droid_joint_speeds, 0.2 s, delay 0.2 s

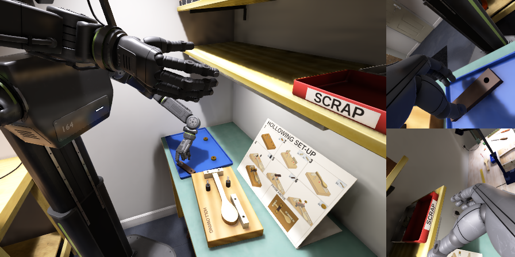R joints 142 40 -120 134 -134 69 22, 515 -79 646, 74 65 -16, 59 -75 -30, 81, tips 13 -10 103, 18 89 104, 3 90 105, -11 90 102, -24 88 86. L joints -19 56 -15 91 93 -69 -131, 248 348 60, 15 -8 -98, 48 88 0, 40, tips 12 -13 105, 20 -66 105, 5 -66 105, -9 -34 55, -18 -32 50. Torso joints 921. Base. Camera 619 -371 703, -34 80 -49, 93 35 -8

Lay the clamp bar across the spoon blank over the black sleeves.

[0.00, 0.00, 0.00, 0.00, 0.00, 0.00, 0.00, 0.00, 0.000, 0.000, 0.000, 0.000, 0.000, 0.000, 0.000, 0.000, 0.000, 0.000, 0.000, 0.000, 0.000, 0.000, 0.000, 0.18, -0.20, -0.12, -0.33, -0.09, 0.00, -0.16, 0.51, 0.000, 0.000, 0.000, 0.000, 0.000, 0.000, 0.000, 0.000, 0.000, 0.000, 0.000, 0.000, 0.000, 0.000, 0.000, 0.000, 0.000, 0.000, 0.00]
